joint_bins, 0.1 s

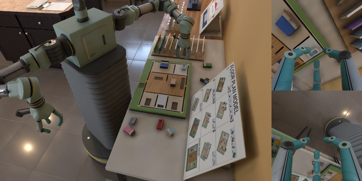R joints 92 94 -79 133 -124 123 57, 279 -430 210, 0 0 -100, -51 86 0, 43, tips 0 -30 147, 26 15 147, -26 15 147. L joints 71 89 -81 111 -124 98 105, 344 502 104, -1 0 -100, -38 93 0, 38, tips 0 28 147, 23 -13 146, -23 -14 147. Torso joints 388. Base. Camera 965 -498 928, -54 47 -70, 71 70 -8

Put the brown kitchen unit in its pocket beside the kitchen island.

128 128 128 128 128 128 128 79 128 128 128 128 128 128 128 128 128 131 114 128 112 125 132 116 69 128 128 128 128 128 128 128 128 128 128 128 128 128
